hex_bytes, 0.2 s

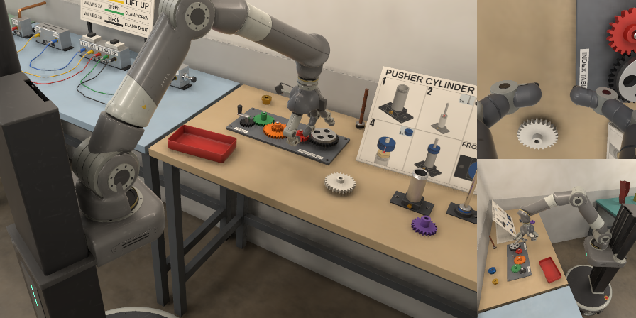R 210 777 1256, 0 100 0, 63 0 78, 30, tips 0 -29 158, 30 122 159, 0 25 160, -30 125 157. Base. Camera 863, 1 56 83, 100 -2 0

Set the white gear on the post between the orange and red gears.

6007008097FB8087AACCD800800800800800800800800800800800800800800800
